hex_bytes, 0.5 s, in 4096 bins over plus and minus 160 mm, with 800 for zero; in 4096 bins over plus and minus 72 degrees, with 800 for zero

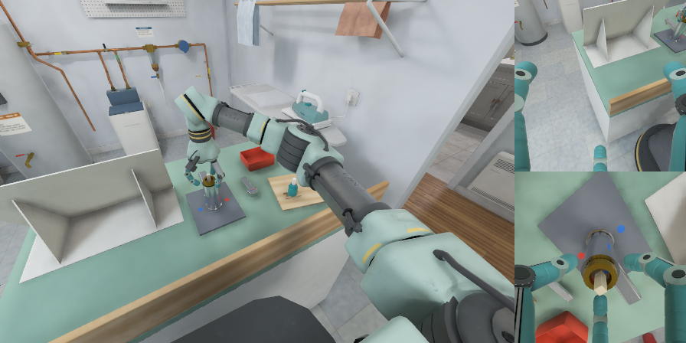R -154 424 490, 0 100 0, -79 0 61, 59, tips 0 -37 147, 32 19 146, -33 19 147. L -532 226 -125, -11 51 86, 85 -40 35, 142, tips 0 82 147, 71 -41 147, -71 -41 147. Base. Head -25 39. Camera 556, 0 63 78, 100 0 0

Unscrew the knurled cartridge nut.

800800800800800800BC580089F80178A7B28008897A9801800800800800800800000800800800800800800800800800800800800800800
